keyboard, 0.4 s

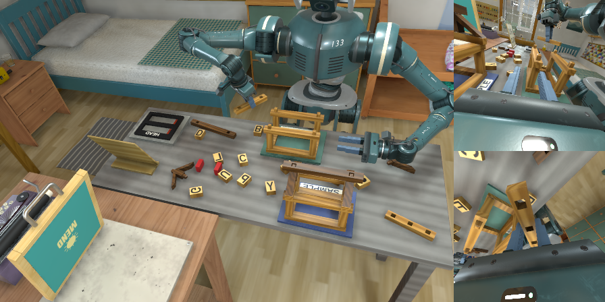R -2 817 1077, 26 95 17, -53 0 85, 24. L 309 869 858, -94 0 33, 33 0 94, 37. Base. Camera 1001, -8 70 70, 99 12 0

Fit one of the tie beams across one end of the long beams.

R> d52 r20 s36 q24 x24
